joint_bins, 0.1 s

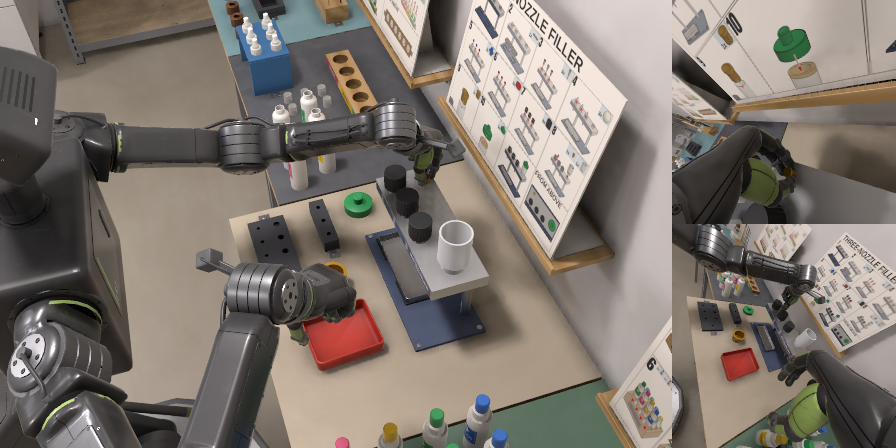R joints 118 72 -92 130 -80 69 -159, 371 -201 316, -1 0 -100, 76 65 -1, 45, tips 15 17 124, 24 77 125, 7 77 125, -10 40 65, -21 39 59. L joints 69 4 -41 55 6 -100 67, 670 152 186, 0 0 -100, -70 -71 0, 8, tips 15 -33 124, 24 -57 125, 6 -54 126, -10 -40 65, -22 -39 59. Torso joints 388. Base. Camera 284 -775 1151, 15 66 -74, 96 -27 -5

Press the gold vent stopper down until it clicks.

128 128 128 128 128 128 128 120 128 128 128 128 128 128 128 128 128 128 128 128 128 128 128 128 128 128 128 128 128 128 0 128 128 128 128 128 128 128 129 127 128 128 127 128 127 127 128 128 128 128
